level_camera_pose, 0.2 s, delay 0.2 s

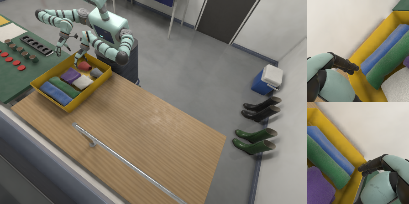R -617 810 903, -5 99 -9, -53 -10 -84, 81, tips 12 -10 103, 17 89 104, 4 89 106. L -465 811 806, -5 99 -8, 54 10 84, 81, tips 12 10 103, 18 -86 105, 3 -89 105. Base. Camera 1832, 8 85 52, 100 -10 0
R346702476495599491447490416081t500500500i500500500m500500500 L384703452495599492554510584081t500500500i500500500m500500500 B500500500

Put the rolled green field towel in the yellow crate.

done
